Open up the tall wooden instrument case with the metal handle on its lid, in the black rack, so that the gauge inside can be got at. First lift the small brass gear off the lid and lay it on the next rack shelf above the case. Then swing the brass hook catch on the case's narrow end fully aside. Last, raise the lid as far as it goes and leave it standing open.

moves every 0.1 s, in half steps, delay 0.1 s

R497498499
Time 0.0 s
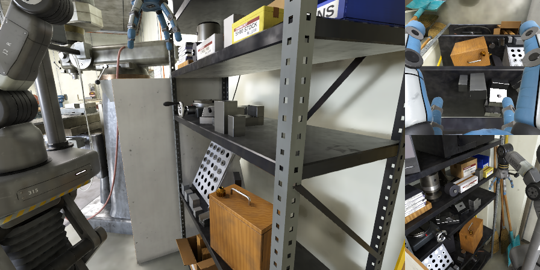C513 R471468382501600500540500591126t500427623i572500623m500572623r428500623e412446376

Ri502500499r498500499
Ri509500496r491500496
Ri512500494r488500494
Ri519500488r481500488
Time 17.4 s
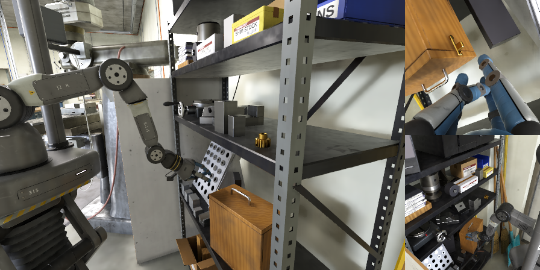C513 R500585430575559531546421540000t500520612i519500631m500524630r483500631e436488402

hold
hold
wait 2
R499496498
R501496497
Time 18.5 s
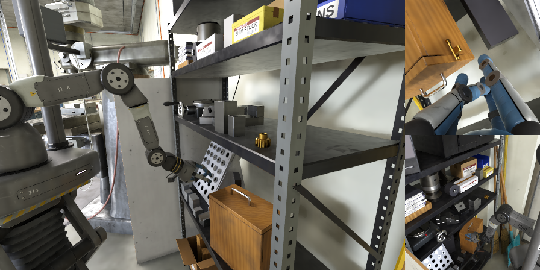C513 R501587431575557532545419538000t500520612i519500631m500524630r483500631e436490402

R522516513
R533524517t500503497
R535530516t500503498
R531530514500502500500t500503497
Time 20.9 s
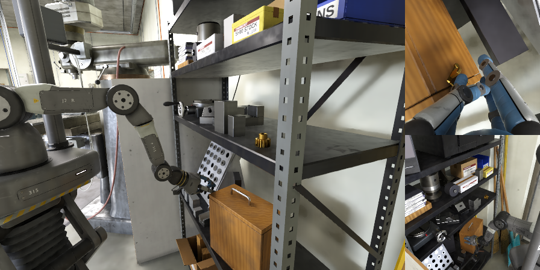C513 R505599432575556534541419542000t500520612i519500631m500524630r482500631e438503402

R485454478487478487500
R490458467488480484500
R500466455489482483500t500503497
R513478445488486481500t500502498
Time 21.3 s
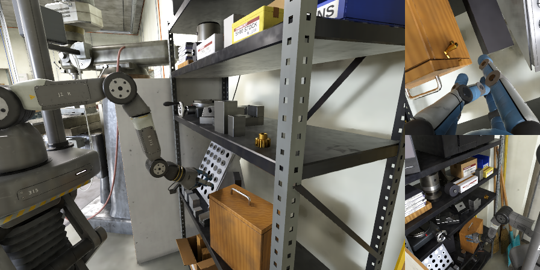C513 R502589427575551542523421556000t500520612i519500631m500524630r482500631e440494395

R523488437487490478500t500503498
R530494438488490475500t500502498
R535496440488492472500
R539500443488492468500
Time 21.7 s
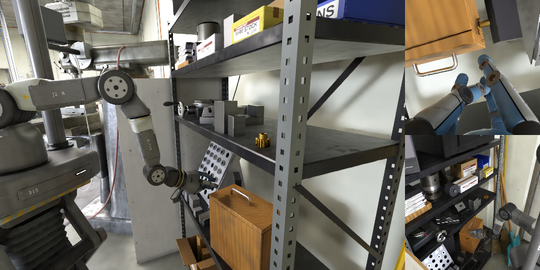C513 R508587414579543543505424565000t500520612i519500631m500524630r482500631e444498384

R540502446488492466500t500503497
R538502450486494467500t500502498
R532502457488496470500t500503498
R522500469491498478500t500502498
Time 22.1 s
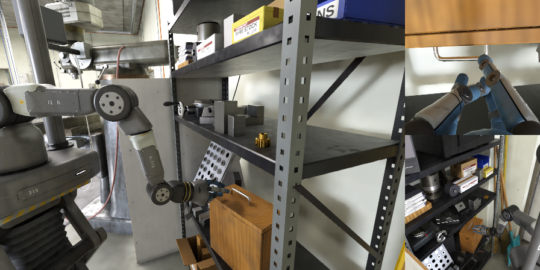C513 R517588403585527544484433572000t500520612i519500631m500524630r482500631e445509376

R511498481495498485500t500503498
R503498492t500502498
R500498496
hold
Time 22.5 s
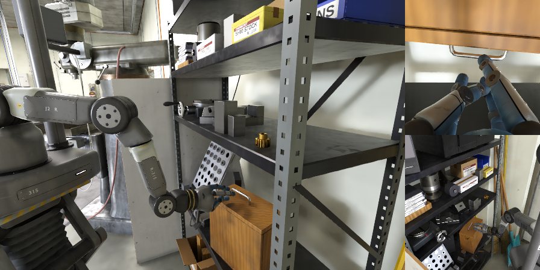C513 R519588400587521545477437574000t500520612i519500631m500524630r482500631e445512374

hold
R504498503
R510502506
R520504513500502500500
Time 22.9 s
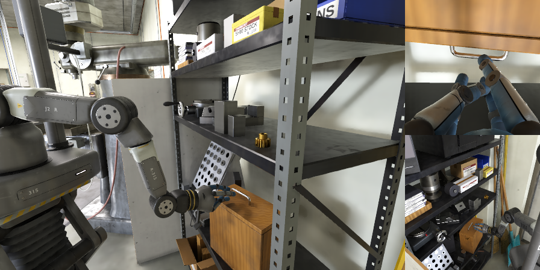C513 R520588400587521544477437574000t500520612i519500631m500524630r482500631e444513374

R531504518
R536504522
R536502522
R529498519
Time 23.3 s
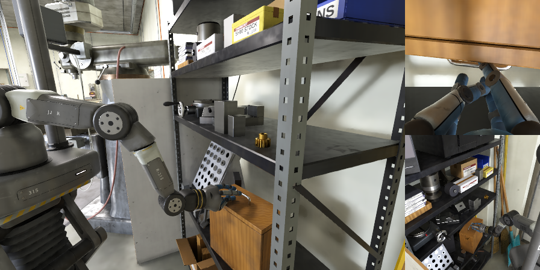C513 R526590404587521544478437574000t500520612i519500631m500524630r482500631e444517376

R521492514503500501500
R512484505508500503500
R505476497512502507500
R504468489519502511500
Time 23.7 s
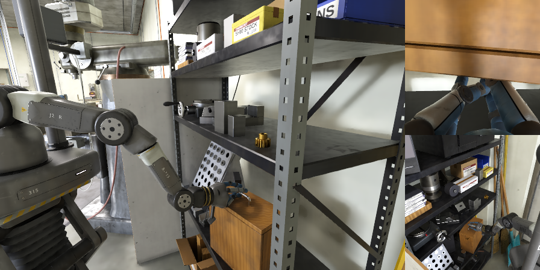C513 R532588407587521544479434572000t500520612i519500631m500524630r482500631e443519378

R505458488526500512500
R506452486529500514500
R509452482532502515500i493500498
R510454479532502515500
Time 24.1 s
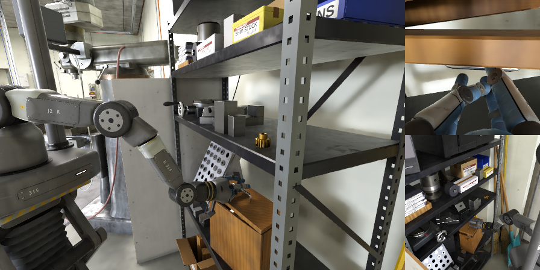C513 R533581404585521548487420558000t500520612i525500632m500524630r482500631e445512375

R512456479532502515500t500502497i492500498
R513460476532502515500t500502498i492500498
R514462473530502516500t500503497i493500498
R516462470530502516500t500502498i492500498
